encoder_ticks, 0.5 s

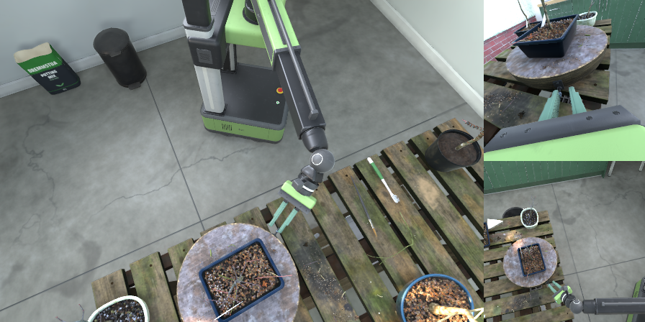R joints 66 283 -49 -57 65, 284 -928 27, -35 -75 -55, -90 43 -1, 24. Torso joints 469. Camera 214 -1080 901, -10 37 -92, 98 21 -2
2801,283,1495,1402,2785,24,469

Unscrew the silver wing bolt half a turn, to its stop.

2797,290,1496,1396,2782,24,469
